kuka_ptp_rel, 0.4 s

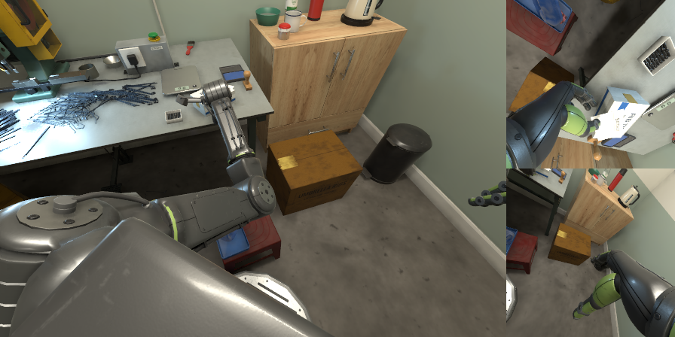R joints 100 85 -74 139 -89 75 -147, 344 -252 935, -1 1 -100, 91 41 0, 96, tips 15 -12 123, 21 106 124, 4 106 125, -13 107 122, -28 104 102. L joints 47 -18 47 92 -37 -74 165, 589 443 774, 80 55 -25, 21 14 97, 25, tips 15 -27 125, 24 -67 125, 6 -67 125, -10 -41 66, -21 -39 59. Torso joints 272. Camera 87 33 1232, 53 28 -80, 46 -89 0

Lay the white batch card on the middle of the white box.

R: PTP_REL {A1 -0.16, A2 0.09, A3 -0.14, A4 0.10, A5 -0.22, A6 -0.20, A7 0.01}
L: PTP_REL {A1 -7.32, A2 4.48, A3 -6.38, A4 10.78, A5 15.51, A6 -13.75, A7 -11.14}
SET_torso({t1 1.3})
